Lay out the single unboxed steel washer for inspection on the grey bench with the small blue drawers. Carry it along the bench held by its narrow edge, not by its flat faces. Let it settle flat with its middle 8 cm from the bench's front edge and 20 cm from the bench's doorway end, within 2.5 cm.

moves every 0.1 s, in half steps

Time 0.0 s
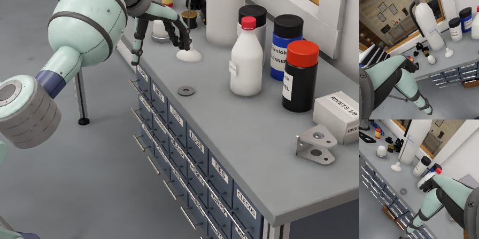C534 R486648533499600500575500566096t515488623i521606624m504606625r487607622e433629444 L427630604500600501425501433096t515512623i521394624m504394625r487393622e352594646

R495500493 L497500499
R497500492m500498500
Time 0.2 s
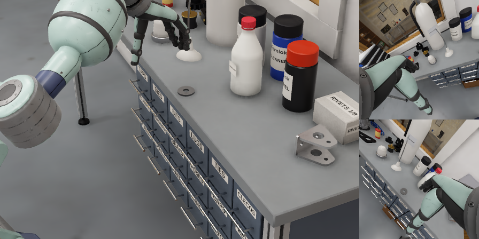C534 R486648533499600500575501566096t515488623i521606624m504606625r487607622e433629445 L426630604500600501425500434096t515512623i521394624m504394625r487393622e352594647

Ri498500500m500481499r500489501
Ri496500500m500456485r500458494
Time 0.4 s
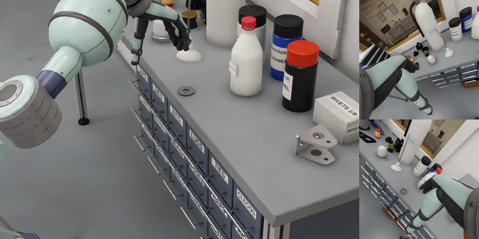C534 R486648533499600500575501566096t515488623i520606624m504593625r487599622e434629445 L427630604500600501425500434096t515512623i521394624m504394625r487393622e352594647

Ri495500500m502445462r502437467
Rm502460457r503450448
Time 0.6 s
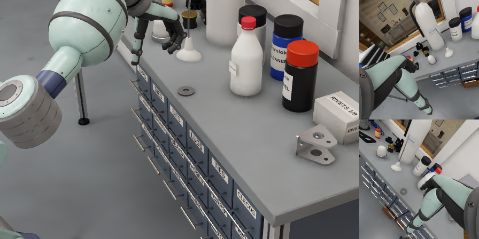C534 R486648533499600500575501566076t515488623i517605624m505552599r488549602e434629445 L427630604500600501425500433096t515512623i521394624m504394625r487393622e352594647

Ri498500500m502483470r502479458
Rr501497480
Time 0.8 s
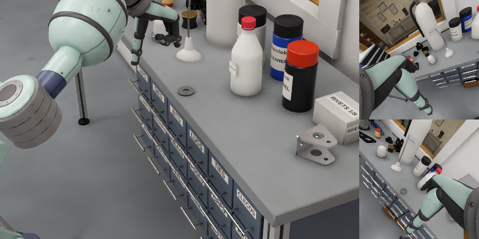C534 R486648533499600500575501566071t515488623i516605624m506544580r490540572e434629445 L427630604500600501425500433096t515512623i521394624m504394625r487393622e352594647

Rm500499494r500499493
Ri499500500m500500495r500500495
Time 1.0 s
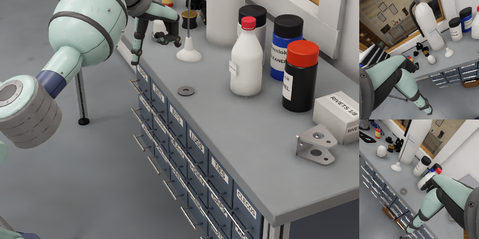C534 R486648533499600500575501566072t515488623i515605624m506543577r490539569e434629445 L427630604500600501425500433096t515512623i521394624m504394625r487393622e352594647

R499506496t500503501i500496501
R501512504t500507502i500493502
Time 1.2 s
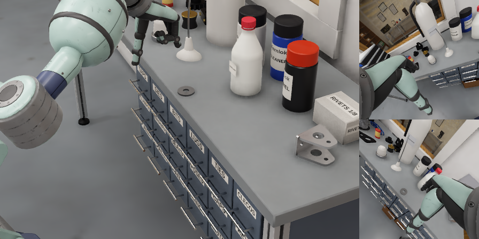C534 R486649533499600500575501566069t515489623i515602625m506543574r490540566e434630445 L426630604500600501425500433096t515512623i521394624m504394625r487393622e352594647

R507522512t500510501i500491501
R511532519502498499500t500511500i500490500
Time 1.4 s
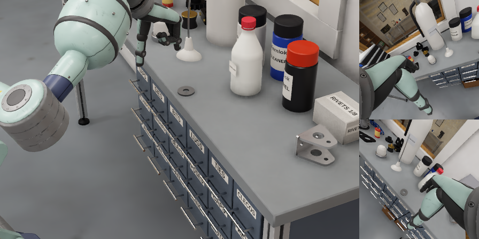C534 R487651535499600500575500566058t515497625i515596626m506543574r490540566e436632447 L426630604500600501425500433096t515512623i521394624m504394625r487393622e352594647

R514542527t500510499i500490496
R518548532501498497500t500509495i500490491
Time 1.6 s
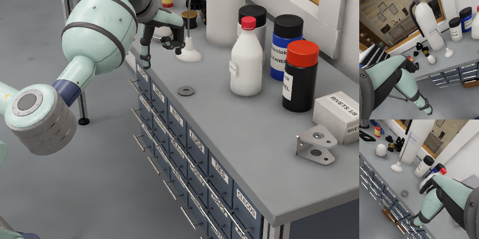C534 R489655539499600500575500567048t515503624i515588623m506543574r490540566e438636449 L427630604500600501425500433096t515512623i521394624m504394625r487393622e352594647

R520552535t500510488i500490487
R520552537t501510484i500496492
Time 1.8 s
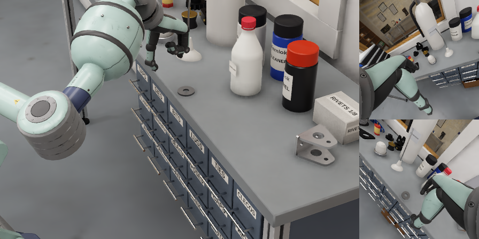C534 R492661543500600501574500567037t516511616i515581614m506543574r490540566e442641453 L427630604500600501425500433096t515512623i521394624m504394625r487393622e352594647

R520554537501498497500t499504491i500497493
R520554537t499503495i500498496
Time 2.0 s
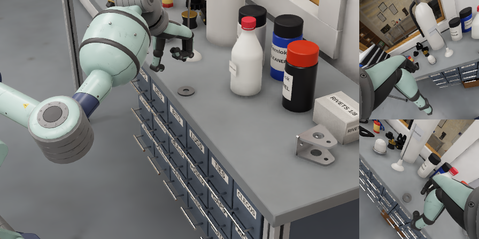C534 R494667547501600501574499568033t516514610i515580611m506543574r490540566e444647457 L427630604500600501425500433096t515512623i521394624m504394625r487393622e352594647

R520554535t499503499i500496499m500500499r500500499
R518554536t500501498i500499498m500501500r500501500 L497498497
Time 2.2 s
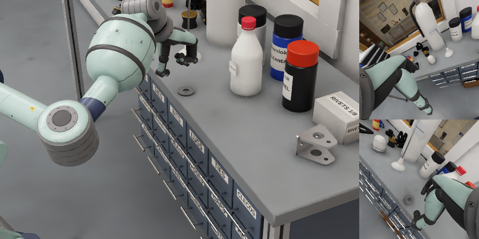C534 R496672551501600501574499568030t515516609i515578610m506543574r490540566e446651460 L427630604500600501425500433096t515512623i521394624m504394625r487393622e352594647

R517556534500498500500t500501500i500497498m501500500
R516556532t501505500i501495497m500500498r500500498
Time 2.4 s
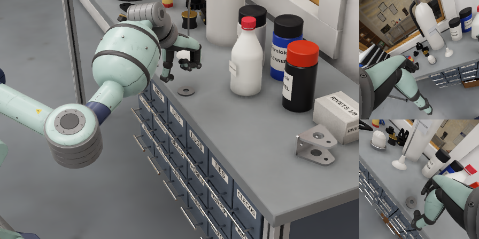C534 R498678555500600500573500568030t515516608i516577608m506544574r490541566e447655464 L426630604500600501425500433096t515512623i521394624m504394625r487393622e352594647

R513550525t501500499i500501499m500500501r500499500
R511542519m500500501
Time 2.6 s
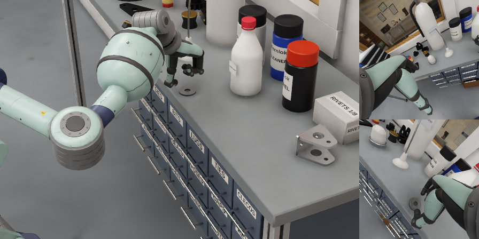C534 R500683558500600500573500568028t516517608i516576607m506544574r490540565e448658467 L427630604500600501425500433096t515512623i521394624m504394625r487393622e352594647

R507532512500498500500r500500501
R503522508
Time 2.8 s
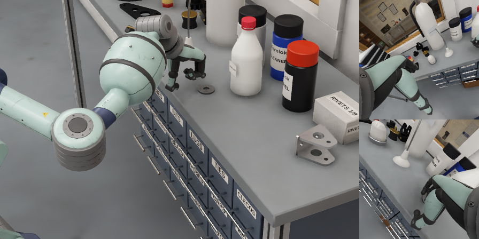C534 R501687560500600500572500569030t516516607i516578608m506544574r490540566e449660469 L426630604500600501425500433096t515512623i521394624m504394625r487393622e352594647

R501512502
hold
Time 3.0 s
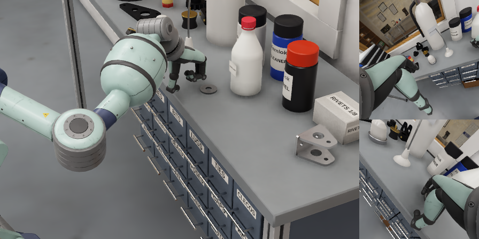C534 R501688560500600500572500569030t516516607i516578608m506544574r490540566e449661469 L426630604500600501425500433096t515512623i521394624m504394625r487393622e352594647

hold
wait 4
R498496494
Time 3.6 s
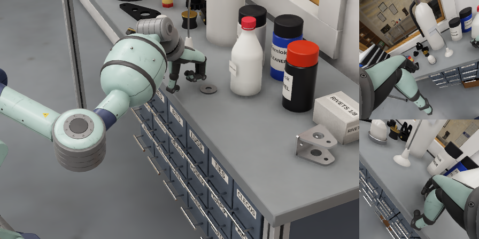C534 R501688560500600500572500569030t516516607i516578608m506544574r490540566e449661469 L426630604500600501425500433096t515512623i521394624m504394625r487393622e352594647

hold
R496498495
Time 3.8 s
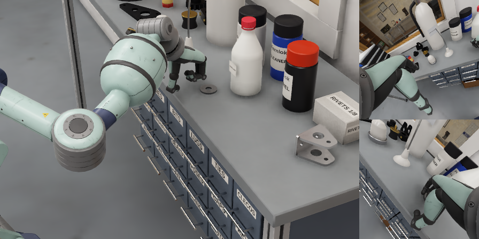C534 R501687560500600500572500569030t516516607i516578608m506544574r490540566e449661469 L426630604500600501425500433096t515512623i521394624m504394625r487393622e352594647

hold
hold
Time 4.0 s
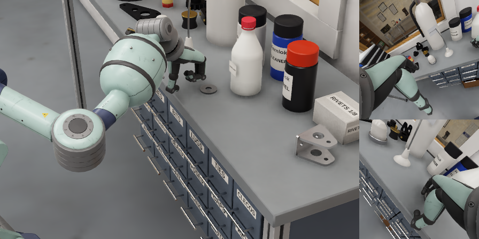C534 R501688560500600500572500569030t516516607i516578608m506544574r490540566e449661469 L426630604500600501425500433096t515512623i521394624m504394625r487393622e352594647

R499492498497500497500
R501486497493498492500
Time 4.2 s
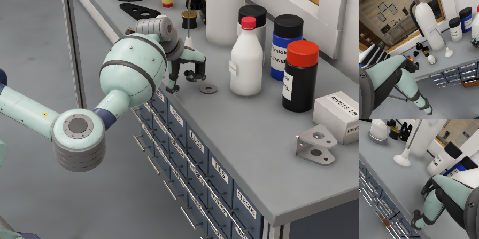C534 R501687560501600499572500569030t516516607i516578608m506544574r490540566e449661469 L426630604500600501425500433096t515512623i521394624m504394625r487393622e352594647

R504480500489494487500
R511480502486492484500
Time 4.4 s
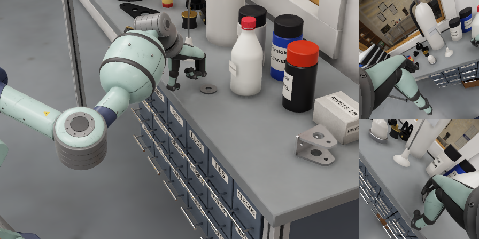C534 R502686560505600495571500570030t516516607i516578608m506544574r490540566e449660470 L426630604500600501425500433096t515512623i521394624m504394625r487393622e352594647

R522482507482490481500
R531486510478488476500
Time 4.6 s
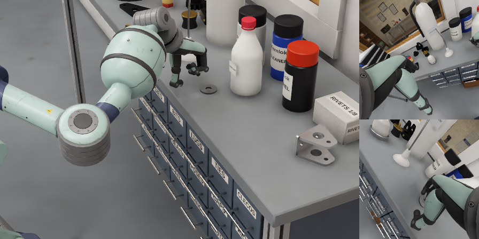C534 R504684560512599489568500573030t516516607i516578608m506544574r490540566e451660473 L426630604500600501425500433096t515512623i521394624m504394625r487393622e352594647

R538494510478488474500
R537504508480488475500
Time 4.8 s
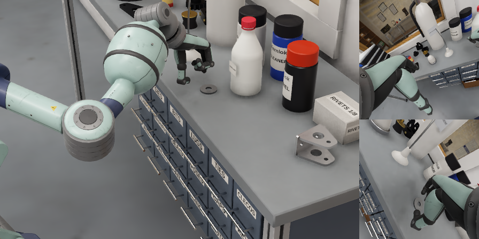C534 R509683561521596482565500576030t516516607i516578608m506544574r490540566e452661477 L427630604500600501425500433096t515512623i521394624m504394625r487393622e352594647

R531512503483490478500e510506533
R523518500487492481500e508498523
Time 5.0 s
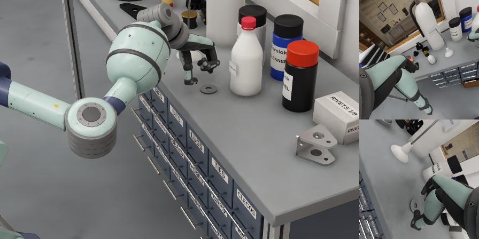C534 R513684562529593477562500579030t516516607i516578608m506544574r490540566e453661479 L427630604500600501425500433096t515512623i521394624m504394625r487393622e352594647

R516516496491494486500e508494516
R507514495495496491500e506500515
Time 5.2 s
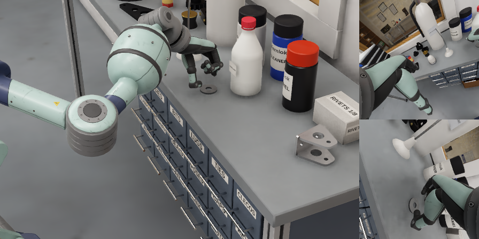C534 R515686561534590474560500580030t516516607i516578608m506544574r490540566e453659478 L426630604500600501425500433096t515512623i521394624m504394625r487393622e352594647

R501508497498498494500e504506518
Re505506519
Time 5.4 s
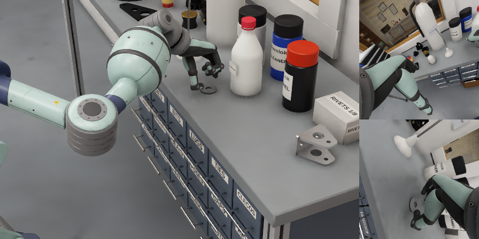C534 R516687561537589473560500580030t516516607i516578608m506544574r490540566e453659478 L426630604500600501425500433096t515512623i521394624m504394625r487393622e352594647

hold
hold
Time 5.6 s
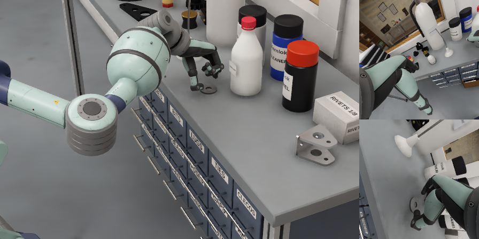C534 R516687561537589473560500580030t516516607i516578608m506544574r490540566e453658478 L426630604500600501425500434096t515512623i521394624m504394625r487393622e352594647

R499498496
R500500494
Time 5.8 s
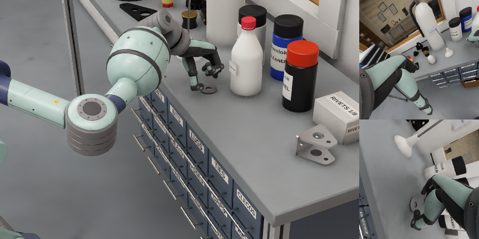C534 R516687561537589473559499580030t516516607i516578608m506544574r490540566e453658477 L426630604500600501425500433096t515512623i521394624m504394625r487393622e352594647

R498504490
R498506490
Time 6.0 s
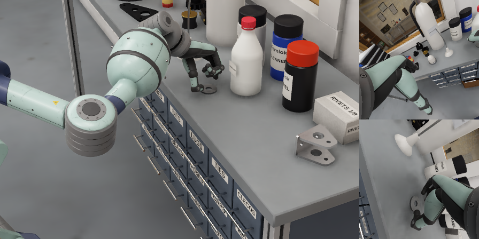C534 R516688560537589473560499580030t516516607i516578608m506544574r490540566e453658477 L426630604500600501425500433096t515512623i521394624m504394625r487393622e352594647

R499508492
R499508496
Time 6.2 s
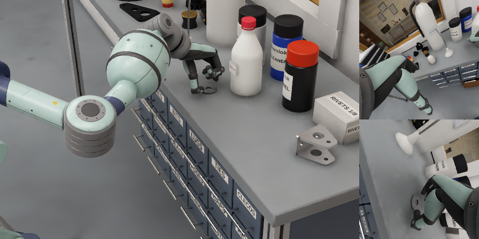C534 R516689560537589473560500580030t516516607i516578608m506544574r490540566e453658476 L426630604500600501425500433096t515512623i521394624m504394625r487393622e352594647

R497508499
R497506499
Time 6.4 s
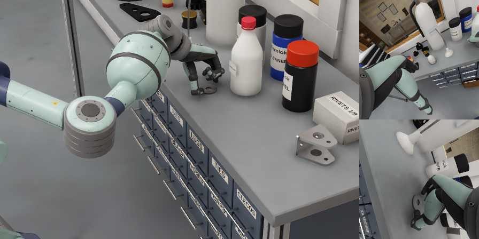C534 R516690560537589473560500580030t516516607i516578608m506544574r490540566e453659476 L426630604500600501425500433096t515512623i521394624m504394625r487393622e352594647

R497506499
R499504496
